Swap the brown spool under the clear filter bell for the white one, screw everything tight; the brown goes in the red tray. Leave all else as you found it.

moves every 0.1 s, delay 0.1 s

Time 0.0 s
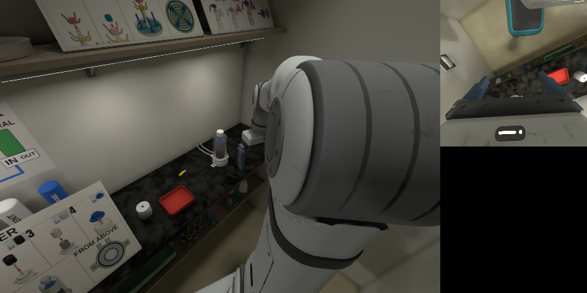C537 R530604364500600500408500462110e518517277

hold
B504500500
B513500500
B525500500
B535500500
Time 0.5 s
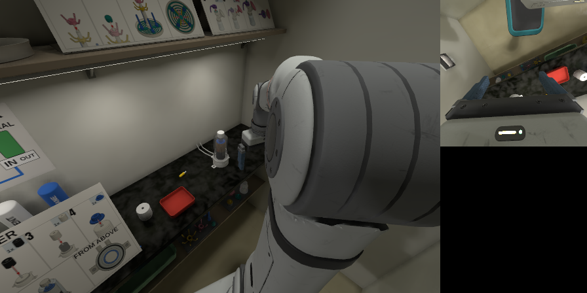C537 R529604364500600500408500462110e518517276

B540500500
B540500500
B535500500
B526500500
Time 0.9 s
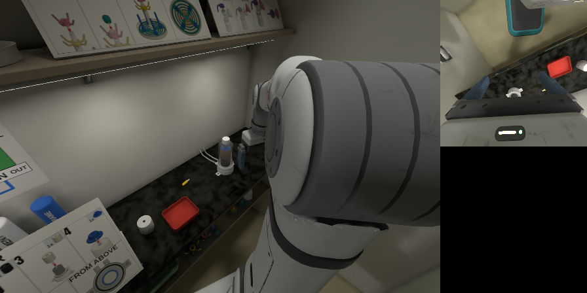C537 R530604364500600500408500462110e519517275

B513500500
hold
hold
R497501510500508500500
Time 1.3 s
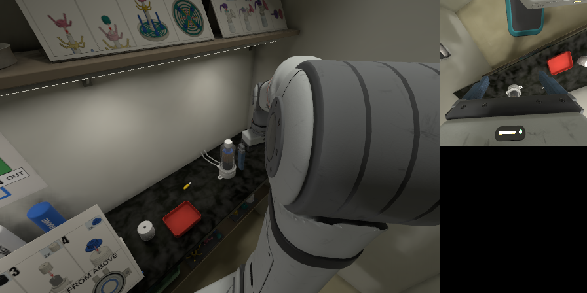C537 R530604364500600500408500462110e518517277

R492503523500516500500
R488506536500520500500
R485509544500520501500
R483513550500520501500
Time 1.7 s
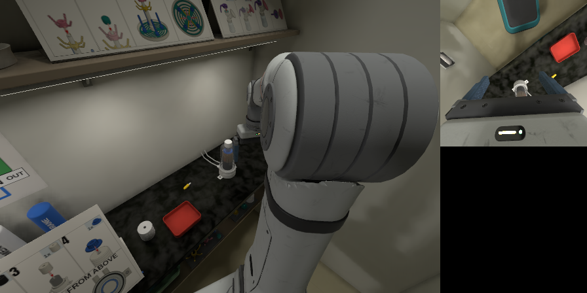C537 R525606378500600499401500487110e519518290

R483516551501520500500
R483517550501520500500
R484517550501519500500
R484517551500519500500
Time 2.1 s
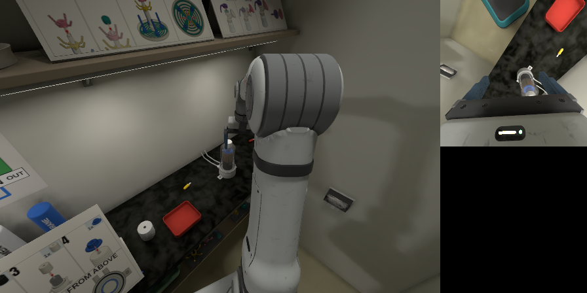C537 R519612396500600500401500513110e518522306

R483517551500520500500
R483514549501520500500
R485510546501520500500
R488506536501519501500
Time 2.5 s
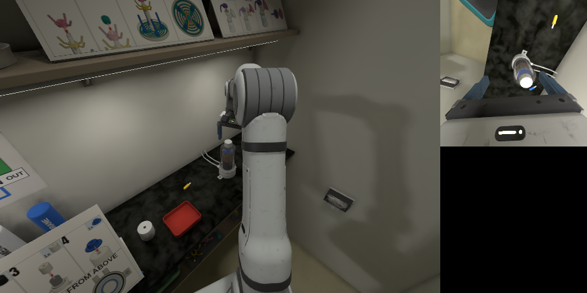C537 R513619417501600499409501541110e516531327

R492503524501518501500
R497500511501512500500
hold
R500499500
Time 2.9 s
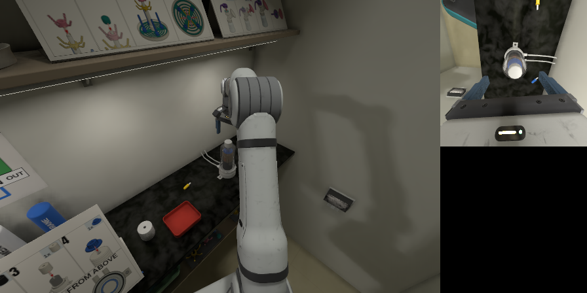C537 R510620426500600500419500559110e515537337

hold
R500500500
hold
R500506500500504500488
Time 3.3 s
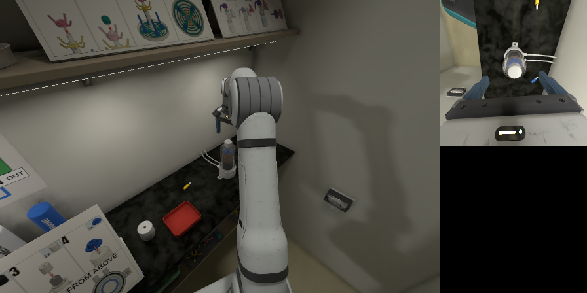C537 R510620426500600500419500559110e515537337

R499515501500512500500
R499529502499518500500
R499542502499520500500
R500546501500520500500
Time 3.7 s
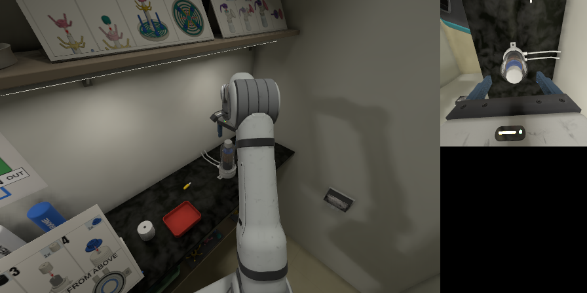C537 R510629427500600500432501573098e514539339

R500540500501520500500
R500529499501520500500
R500519500500519500500
R500510500500515500500
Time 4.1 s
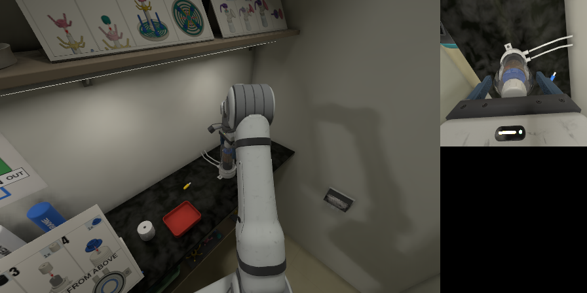C537 R509644427500600500456500590098e514543344

R500503500
R500500499500502501500
hold
R500500500500500500472
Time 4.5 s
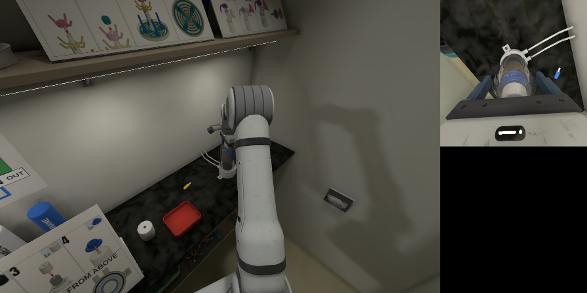C537 R509646427500600500465500594098e514544345

hold
R500499500
hold
hold
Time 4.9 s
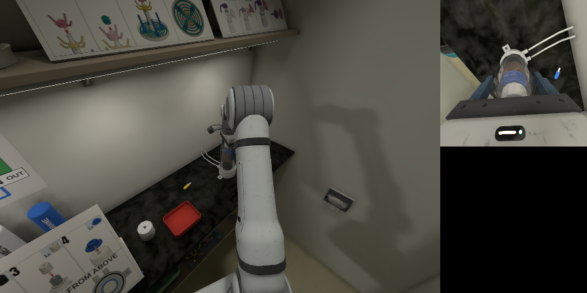C537 R509646427500600500465500594084e514544345

hold
hold
hold
hold
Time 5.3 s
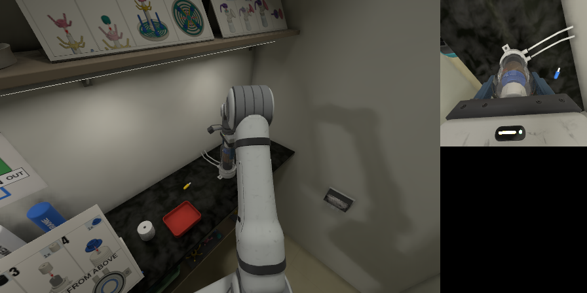C537 R509646427500600500465500594077e514544345

R500500499500500500490
hold
hold
hold
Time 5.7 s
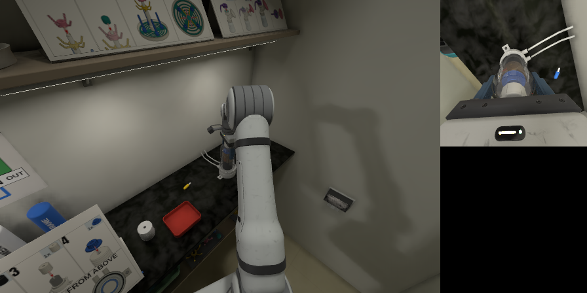C537 R509646427500600500465500594077e514544345

hold
R500499499500479500500
R500499499500457500500
R500499499500447500500
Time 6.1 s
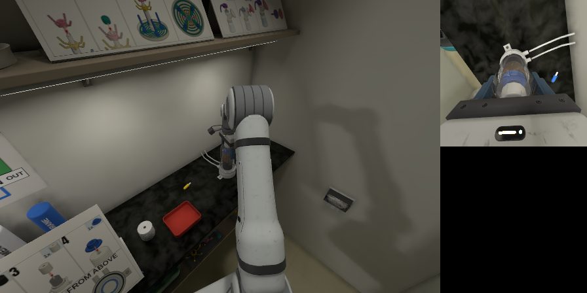C537 R509646427500600500448500585077e514544345

R500499499500447500500
R500499499500447500500
R500499499501447500500
R500499499501447500500
